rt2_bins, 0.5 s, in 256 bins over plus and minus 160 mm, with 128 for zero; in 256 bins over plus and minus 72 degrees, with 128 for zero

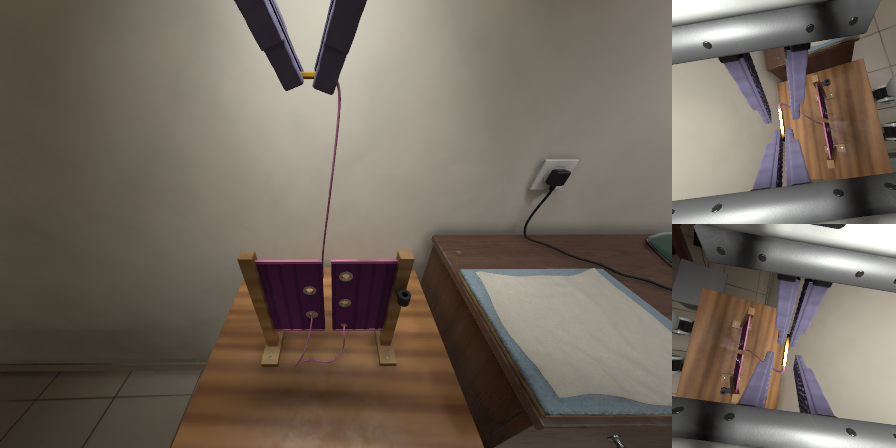R 469 11 1369, 32 34 -88, 94 1 35, 31. L 470 53 1368, 32 -34 -88, -94 0 -34, 5. Base. Head 0 35. Camera 158 0 1375, 82 0 -58, 0 -100 0

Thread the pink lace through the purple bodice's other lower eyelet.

0 128 128 128 128 128 128 254 128 128 128 128 128 128 190 128 128 128 128 128
